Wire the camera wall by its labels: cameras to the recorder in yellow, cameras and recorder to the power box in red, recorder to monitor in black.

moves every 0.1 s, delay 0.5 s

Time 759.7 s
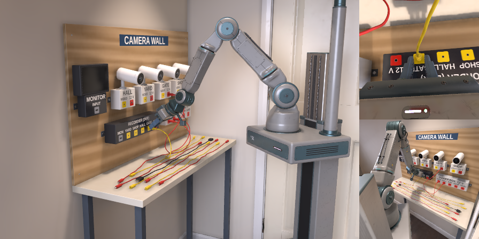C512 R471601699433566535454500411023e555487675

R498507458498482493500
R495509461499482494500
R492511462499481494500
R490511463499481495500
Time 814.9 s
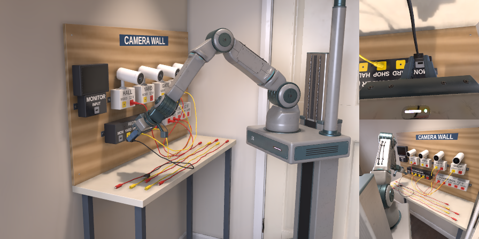C512 R450602644434567534454500411020e544501652

R492498504500499501500
R490499505
R490499505
R491499505
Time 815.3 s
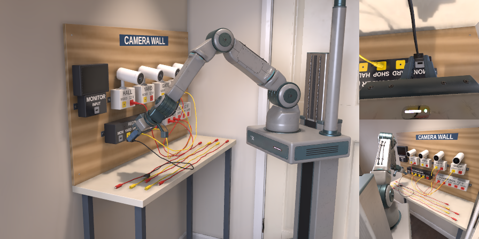C512 R450602644434567534454500411020e544501652

R492500504
R492500504
R492500504
R493500504
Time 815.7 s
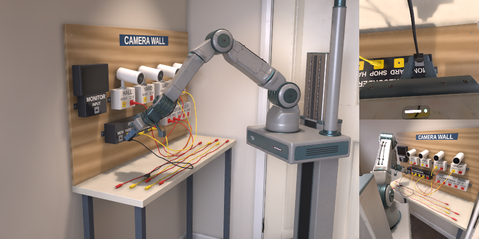C512 R446602646433566534455500411020e543502653

R493500503
R493500504
hold
hold
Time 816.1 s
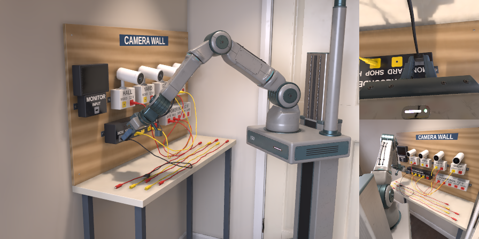C512 R443602647434567534454500411020e542504654

R493500504501500502500
hold
hold
R491499505
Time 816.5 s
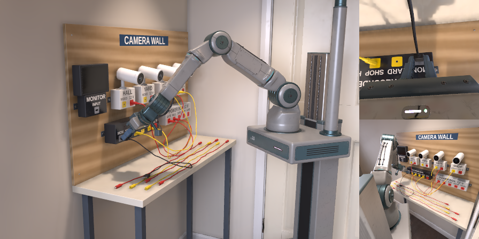C512 R443602648434567533455500411020e542504654

R488499506
hold
R488499506
hold
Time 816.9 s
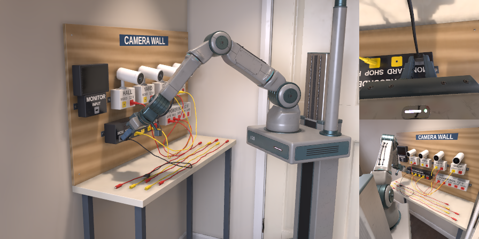C512 R443602648434567534454500411020e541504654

hold
hold
R492499504
R492499504
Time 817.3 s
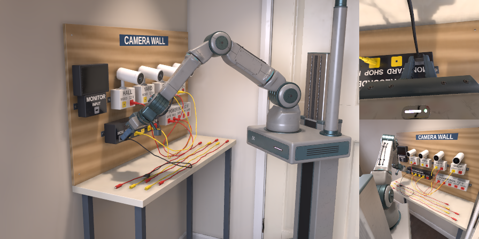C512 R442601648435568534454500411020e541505655

R491499505
R490499505
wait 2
R496499502
R501499500
